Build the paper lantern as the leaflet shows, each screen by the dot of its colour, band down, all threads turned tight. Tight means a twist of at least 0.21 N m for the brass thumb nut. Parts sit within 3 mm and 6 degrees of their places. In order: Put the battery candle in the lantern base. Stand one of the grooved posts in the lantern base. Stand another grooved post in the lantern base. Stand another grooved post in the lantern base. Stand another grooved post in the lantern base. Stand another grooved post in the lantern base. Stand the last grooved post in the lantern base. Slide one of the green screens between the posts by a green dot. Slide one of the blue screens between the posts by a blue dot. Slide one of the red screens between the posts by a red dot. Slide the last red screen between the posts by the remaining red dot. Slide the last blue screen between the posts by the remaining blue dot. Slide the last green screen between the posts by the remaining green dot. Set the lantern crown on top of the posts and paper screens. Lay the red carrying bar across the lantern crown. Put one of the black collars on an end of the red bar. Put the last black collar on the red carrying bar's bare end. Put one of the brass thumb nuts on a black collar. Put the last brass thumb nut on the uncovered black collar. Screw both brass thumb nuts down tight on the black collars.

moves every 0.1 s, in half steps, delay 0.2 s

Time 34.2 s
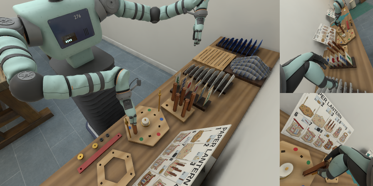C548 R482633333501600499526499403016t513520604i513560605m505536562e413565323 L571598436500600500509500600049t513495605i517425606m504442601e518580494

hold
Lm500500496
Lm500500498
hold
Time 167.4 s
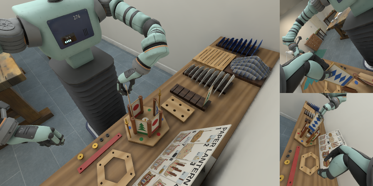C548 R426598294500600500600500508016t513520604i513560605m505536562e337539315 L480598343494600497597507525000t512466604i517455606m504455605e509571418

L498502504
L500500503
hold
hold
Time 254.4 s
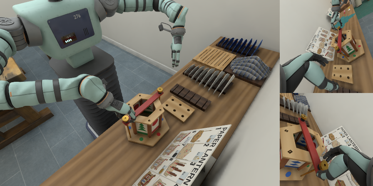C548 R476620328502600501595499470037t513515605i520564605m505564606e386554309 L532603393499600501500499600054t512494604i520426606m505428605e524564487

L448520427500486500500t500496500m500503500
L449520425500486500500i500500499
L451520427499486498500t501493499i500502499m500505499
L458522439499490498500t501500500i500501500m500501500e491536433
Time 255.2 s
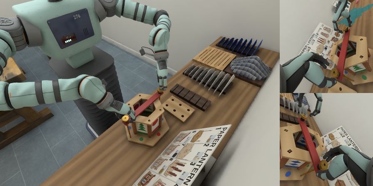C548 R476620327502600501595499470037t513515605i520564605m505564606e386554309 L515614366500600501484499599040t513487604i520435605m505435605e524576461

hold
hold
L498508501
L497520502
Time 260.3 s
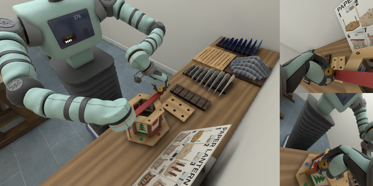C548 R476620327502600501512499599020t512522604i520555605m505554605e402569318 L515620366499600500402499518020t513478604i520444605m506446605e518582443

R496496501503610500500 L496498501498612501500
R496498501502612499500 L496498501498612501500
R496498501502610499500e454474483 L495498504498610501500
R495498504503606500500 L495498504498608501500
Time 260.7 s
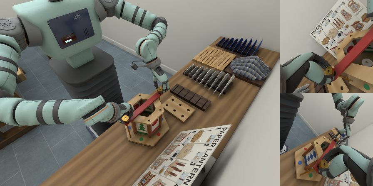C548 R476620327501600500581499558020t512522604i520555605m505555605e384568310 L515620366500600501447499585020t513478604i520444605m506445605e523579459

R495498504503606500500 L497498502498608501500
R497496502502610499500 L498496501501608502500
R497496502502612499500 L497496502501610502500
R498496501502612499500t503510498m500493498 L497498502500612503500
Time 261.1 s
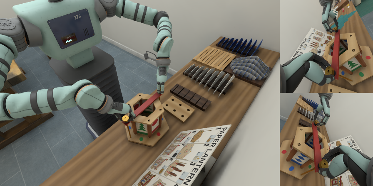C548 R476620327500600501598500482020t511523604i520556605m505556606e383566310 L516620366501600501525499597020t513477604i520444606m506445605e524576459

R498496501500612500500 L497498502498610501500
R498496501500612503500 L497496502500610500500
R500496503500610503500 L497496502500610500500
R500496503500604503500t501508498i500495499m499495498 L497496502500606500500t500493498i500505499m500504499
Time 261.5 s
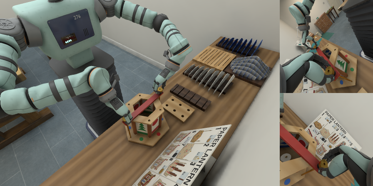C548 R476620327502600502552501414020t513523604i520556605m505555606e397568315 L515620366500600500589500547020t513477604i520444606m506445605e521575442

R498496504498568501500t501503499i500499499m500498499 L498496504502568499500t500497500i500502500m500502500
Rt501500500i500501500m500501500 L498496504500522497500t499500500i500499500m500499500
Rt501499500i500502500m501502500 Lt500501500i500499500m500499500
R500496503498498501500t500499500i500502500m500502500 Lt500501500i500498500m500498500
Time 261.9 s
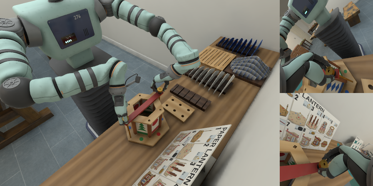C548 R476620327503600501494502400022t513521605i520556605m505555605e409565320 L515620365499600500599501487021t513478605i520444606m506445606e516571428

R498496501t500498500i500503500m500502500 L500498503500496500500t500502500i500497500m500497500
R498496501500492500500t500495500i500505500m500506500 L498498501500492500500t500505500i500495500m500494500
R498498501500460500500t500495500i500505500m500507500 L498496501502460499500i500495500m500492499
R497498500499422498500m500505500e438526472 L497496502502420499500m500495500
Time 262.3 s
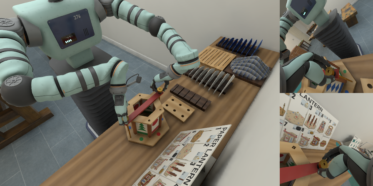C548 R476620327502600501495501400026t513520605i520559605m505558606e408565320 L515620366500600500599500489026t513480605i520441606m505442606e516572429

R496498501499400498500 L497498502500398500500m500498500
R497496502499390498500 L497496502497390500500
R497496502498390497500 L497496502497390500500m500501500
R497496500498390497500 L498498501497390500500
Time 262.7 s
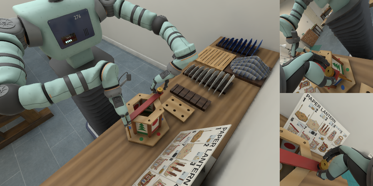C548 R476620328501600502552501415035t513515605i520563605m506564606e393570313 L515620366501600501588499547035t513484605i520437606m505436605e522576447

R497498500499388498500m500499500 L498498501497388500500
R499498498499388498500 L497496500497388500500
R498496497500392497500 L497496500498392501500
R499496496500396497500 L497496500498394501500e494516492
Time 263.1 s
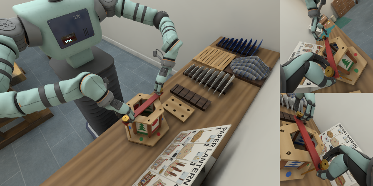C548 R475620328500600501598500482036t513515605i520563605m506563606e381567310 L515620366501600502524498597035t513484605i520437606m505437605e525574461

R500496497500394497500 L497498500497394500500
R501494502500390497500 L498498501499390498500
R500496503499390498500 L498498501499388498500
R500496503499390498500t500502500i500498500m500498500 L499496498499390498500t500498500i500503500m500502500
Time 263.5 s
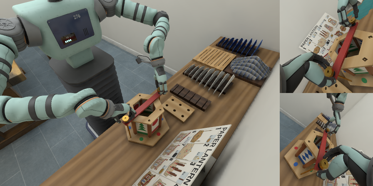C548 R475620327501600501581499559035t513515605i520563605m506563606e387569312 L515620366499600501447499585035t513485605i520437606m505437605e523578456

R500496503499388498500t500505500i500495500m500494500 L498496501502390499500t500495500i500506500m500505500e472506408
R498496504496392498500t500505500 L497496502502392499500t500495500i500507500m500505500e476478407
R498496504497426500500t500505500i500495500m500494500 L498496501502428496500t500495500i500507500m500505500
Rt500505500i500495500m500494500 L498494501502470496500t500495500i500507500m500506500
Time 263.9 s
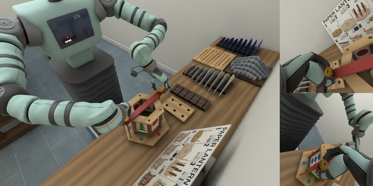C548 R476620327502600502511498599030t513518605i520560605m505559606e407569320 L515620366499600500402499517029t513482605i520440606m505440605e518578438

Rt500505500i500495500m500499500 Lt500500499i500507500m500506500
R496496501497500500500t500499500i500495500m500500499 Lt500497499i500503499m500501499
Rt500504499i500499500m500497499 Lt501493498i499504498m500502498
Rt501508498i499497499m500494498 Lt501488498i499506498m500504498
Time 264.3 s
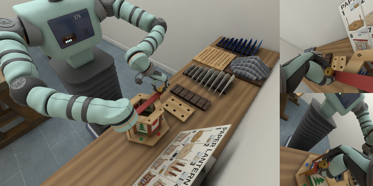C548 R476620327502600502489498599023t513521605i520556606m505556606e411568323 L515620366501600500400501494023t512480605i521446607m506444606e517576434

Rt501509498 L496496501501502502500t501488498i499507498m500505498
R496496501500504500500i499496499m500494498 L496496501501506502500
R496496501500538500500t501509498e466520483 L497498502500538500500t501491498
R496496501501580502500t501510498i499495499m500493498 L497498502498578501500t501493498i498506498m500504499e515528565
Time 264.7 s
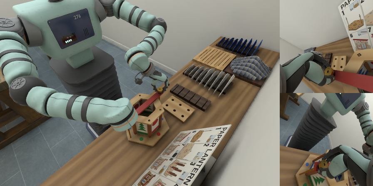C548 R476620327502600501489499599021t513522605i520556606m506555606e411568322 L515620366500600501400500495021t512478604i521445606m506444605e517576435

R496496501501604502500t501511497i499495498 L496496501500602500500t501492498
R496498501503610500500t502511497 L496496501500612500500t501491498i499507498
R496498501503612500500 L497496502500614500500t501490498
R496496501503612500500 L497496502498612501500t501489497i499508498m499505498
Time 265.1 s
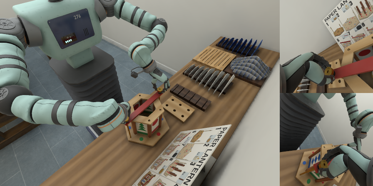C548 R476620327501600500547499588020t511522604i520555605m506555606e392572314 L515620366500600501414499552021t513479604i520445606m506444605e522579450

R496498501502610499500 L497498502498612501500
R494498502502610499500 L498496501498610501500
R495496504503610500500 L498496501498610501500t501490498
R497496502504610499500 L498496501498610501500
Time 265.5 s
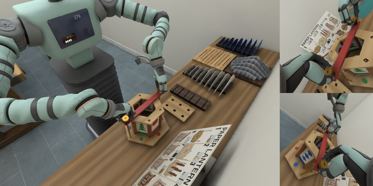C548 R476620327501600500597499525020t512523604i520556605m506555606e381568310 L515620366501600501482499598021t513478604i520445606m505444605e525574461

R497496502502612499500t503509498m499492497 L498496501500610503500
R497496502500612500500 L498496501500612503500
R500496503500612500500 L497496500498612501500
R500496503500612500500 L497496500500610500500
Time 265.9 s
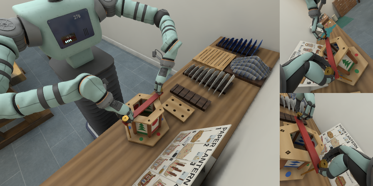C548 R476620327501600502589500454020t512523604i520556605m506555606e384570311 L515620366501600501551499586021t513478604i520445606m505445605e525574457

R500496503501610502500 L497496500500610500500t499489497m501503499
R500496503501606502500t501509498m500495498e588468535 L497496500500608500500t499491498i499507498
R500494503498572501500t501504499i500498499m500498499 L497496500502572499500t499496499i500503499m500501500
Rt501500500i500501500m500501500 L497494500502528499500t500501500i500499500m499500500
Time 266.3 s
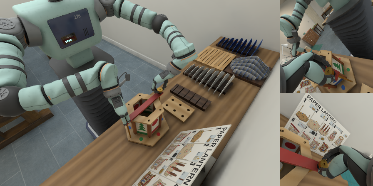C548 R476620327502600502516502401020t513522604i520556605m505554605e405569319 L515620366500600499600500510021t514478605i520445606m505445605e518571432

Rt501499500i500502500m500501500 L497494502502504499500m499499500
Rt501499500i500502500m500502500 L497496502502498499500t500502500i499499500m500498500
R498496501500498500500t501498500i500503500m500502500 Lt500502500i500498500m500497500
R498498501500494500500t501496500i500505501m500505500 L498498501500494500500t500504500i500495500m500495500
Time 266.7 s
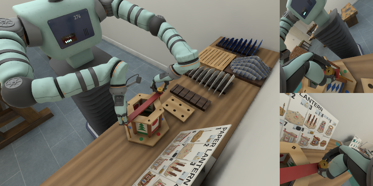C548 R476620327502600501495501400024t512520605i520557605m505556606e408566320 L515620366500600500599500488024t514480605i521444606m505444605e516570428

R497498502500464500500t500495500m500507500 L497498502500462500500t500505500i500493500m500494500
R497498502499424498500t500497500i500503500 L497498502502424499500t499503500
R496496501499400498500m500503500 L497496502499400498500i500498499
R496496501497392500500i500501500 L497496502499392498500m501499500
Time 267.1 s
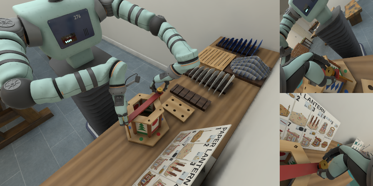C548 R476620327502600502515501401033t513516605i520562606m505562606e402570317 L515620365500600501600500508033t514484605i520438606m505439605e519572436

R498496501498390497500 L498496504497390500500
R497498500498390497500 L498496501497388500500
R497498500499390498500 L498496501498388501500
R497498500499390498500 L498498501498390501500
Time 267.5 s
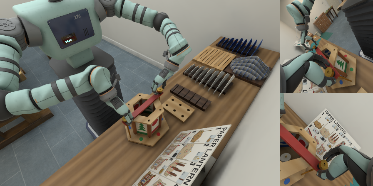C548 R476620328501600501582500442035t513516604i520563605m505564606e385571312 L515620366501600501563498578035t513485605i520437605m506437605e524574456

R499496498500390497500 L496498501497392500500
R500496497500390497500 L496496501497392500500
R500496497500390497500 L498496501497390500500
R500496500500390497500 L500496500499388498500
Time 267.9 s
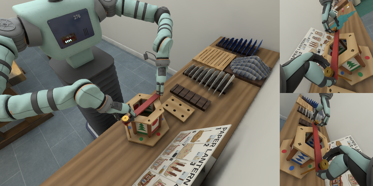C548 R475620327501600500598500521035t513516604i520563606m505564606e381568310 L514620366500600502485499599035t513485605i520437605m506437605e525572460

R501496502500390497500 L500496500499388498500
R500496503499390498500t500502500i500498500m500497500 L498498501500388497500t500498500i500501500m500501500
R500496503497388500500t500505500i500494500m500494500 L498498501502388499500t500494500i500504500m500505500
R500496503497392500500 L498496501502392499500
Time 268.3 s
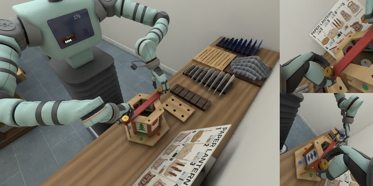C548 R476620327502600501551498586035t513516604i520563606m505563606e396571315 L515620366499600500417499555035t513485605i520437605m506437605e522576447

R498494504497426500500t500505500i500494500m500494500 L498494501500428497500t500495500i500504500m500505500
Rt500504500i500494500m500494500 L497494502502472496500t500495500i500504500m500499500
Rt500504500i500499500m500494500 Li500504500
R496496501t499500500i500497499m500498499 Lt500501500i500504500m500498500
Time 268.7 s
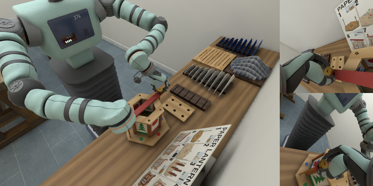C548 R476620327502600502491498600025t513520605i520558606m505558606e410569322 L515620366500600499400500497026t513479605i520441605m506441605e518574435

Rt500505499i499496499m500497498 L497496500t500498499i499501500m500502500
Rt501509497i499494498m500495497 Lt500493498i499503499m500505499
Rt501512497i499493498m500494497 Lt500493498
R497498500500504500500t501510497 L497496502500504500500t500495499m500502499
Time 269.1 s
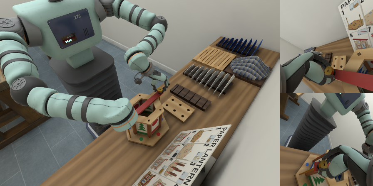C548 R476620327502600501489499599022t513522605i520556606m505556606e411569323 L515620366501600500400501495024t513478605i520443606m506441605e518573434

R496496501500538500500 L497496502501538502500t501495499m500502499
R496496501500580500500 L497498500501580502500t501494498i499504499m499503499
R496496501501602502500e406510454 L497496502498602501500t501493498
R497496500503610500500 L497496502498610501500t501492498
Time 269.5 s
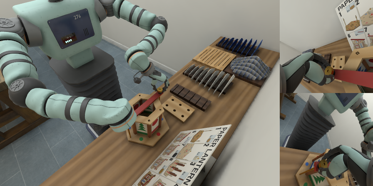C548 R476620327502600501501499600020t512523604i520556605m505555605e408570321 L515620366500600501400500507022t513477604i520443605m506442605e519575437

R497496500503612500500 L497498500500612500500t501492498i500505499m500504499
R496496498502612499500 L497496500500612500500t501491498i500506499
R497498500502610499500 L496496501498610501500
R496498501503606498500t503510498m500495499 L496498501498608501500t500491498
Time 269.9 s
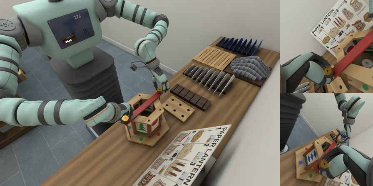C548 R476620327500600500579500562020t512523604i520556605m505555605e385569311 L515620366500600501443499582021t513476604i520443605m505443605e524576458

R495496504503604498500 L497496500498606501500
R497496502503606500500 L496496498498604501500
R498496501502608499500 L496496498500606500500
R497496502502610499500 L497496500500610500500
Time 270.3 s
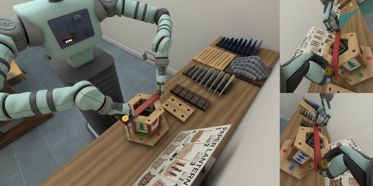C548 R476620327500600501599500486020t512523604i520556605m505555605e382565310 L515620366500600501520499598021t512477604i520444605m505443605e525573460

R498496501502610499500 L494496499500612500500
R498496501500610500500 L494496499500612500500
R498496501500612503500 L494496499500612500500t501489497i499504499
R500496503501612502500t504510498m500497499e593476542 L494496499502612499500i499503499
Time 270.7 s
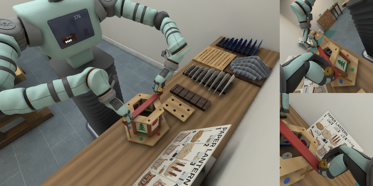C548 R476620327502600502557501418020t512522604i520555605m505554605e396568314 L515620366500600500585500553021t512478604i520444605m505444604e522573444

R500496503498580501500t502505499i499498499m500498499 L494496499502584499500t500495499i500502500m500501500
R498494501498534501500t501500500i500501500m501500500 L494496499502538499500t499500500i501500500m500499500
Rt501499500m500501500 L494496502t499501500i500499500
Rt501499500i500502500m500502500 L495496504502500496500t499502500i500498500m500498500
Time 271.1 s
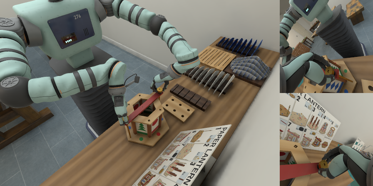C548 R476620327502600501495501400021t511521604i520555605m505554605e409564320 L515620365499600500599501489022t514478604i520444605m505444604e516570428

R500496503500496500500t501498500i500503500m500502500 L497498502500498497500t499501500i500497500m500497500
Rt501497500i500504500m500503500 Lt499502500i500496500m500496500
R497498502500472500500t501495500i500506500m500508500 L497498502502472499500t500505500i500495500m500495501
R496498501500430500500t500497500 L497496502502430499500t500504500
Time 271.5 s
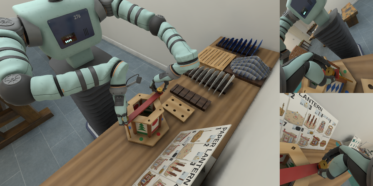C548 R476620327502600501495501400026t512519605i520558605m506557605e409564320 L515620366500600500599500489027t513481605i521441605m505442604e516570429

R496498501499404498500t500498500m500504500 L500496503499404498500
R497498502496394498500 L500496503499394498500
R497498502496390498500 L498496504500390500500
R497498500499388498500 L498498501498388501500i499500500
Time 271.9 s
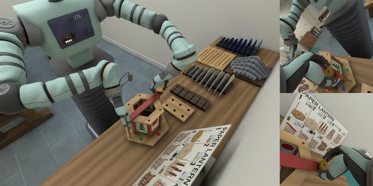C548 R476620327502600502547501412035t512516605i520563605m506564606e394570314 L515620366501600501591499541035t513485605i521437605m505438605e522574446

R497498500499388498500 L500498500497388500500
R497498500499388498500 L498498501497390500500m501499500
R499496498500390497500 L496498501497392500500
R500496497500394497500 L496498501498394501500
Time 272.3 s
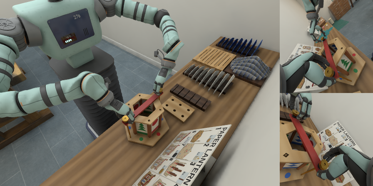C548 R475621328500600500597500476035t512516605i520563605m506563606e381567310 L515620366501600502530498595035t512485605i520437605m505438605e526571460

R500496497499396498500 L497496500499392498500
R500496500500392497500 L500496500499390498500
R500496503500388497500 L502496499499388498500
R500496503499388498500 L500496500499390498500
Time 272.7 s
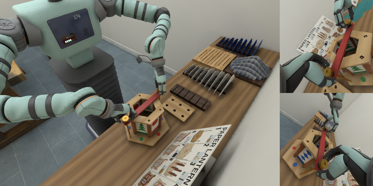C548 R475621327501600500585499553035t512515605i520563605m506563606e386568311 L514620366500600501452499588036t513485605i520437605m506437605e525573456

R500496503499390498500t500506500i500496500m500494500 L498496501500390497500t500494500i500505500m500505500e476500410
R498496504497390500500 L498496501503390498500
R498496504497414500500t500506500i500496500m500494500 L498494501503414498500i500505500m500506500
R498496504497458500500t500505500i500496500m500494500 L498494501502458499500t500495500i500505500m500506500
